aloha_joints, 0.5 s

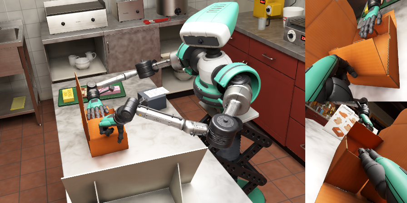R joints 74 38 -63 61 137 -69 -78, 594 -104 14, -4 55 -83, 12 83 55, 28, tips 49 105 75, 27 143 97, 4 154 102, -18 145 97, -40 123 85. L joints 89 52 -68 90 100 -62 -23, 590 158 99, 7 -12 -99, -55 83 -14, 31, tips 15 -14 125, 14 -76 125, 7 -43 74, -9 -40 66, -21 -39 60. Torso joints 200. Base. Camera 750 1283 842, -25 -85 -47, -95 32 -6
[1.550, 0.916, -1.180, 1.575, 1.747, -1.079, -0.403, 0.32, 0.015, -0.014, 0.125, 0.014, -0.076, 0.125, 0.007, -0.043, 0.074, -0.009, -0.040, 0.066, -0.021, -0.039, 0.060, 1.290, 0.665, -1.105, 1.072, 2.396, -1.209, -1.361, 0.29, 0.049, 0.105, 0.075, 0.027, 0.143, 0.097, 0.004, 0.154, 0.102, -0.018, 0.145, 0.097, -0.040, 0.123, 0.085, 0.200, 0.000, 0.000, 0.000]

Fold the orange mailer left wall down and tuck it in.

[1.542, 0.723, -1.145, 1.332, 1.873, -1.235, -0.791, 0.36, 0.015, -0.015, 0.124, 0.016, -0.085, 0.126, 0.006, -0.043, 0.073, -0.009, -0.041, 0.066, -0.021, -0.039, 0.060, 1.278, 0.637, -1.117, 1.011, 2.396, -1.233, -1.374, 0.30, 0.049, 0.105, 0.077, 0.027, 0.143, 0.097, 0.004, 0.153, 0.102, -0.017, 0.145, 0.097, -0.041, 0.121, 0.087, 0.198, 0.000, 0.000, 0.000]
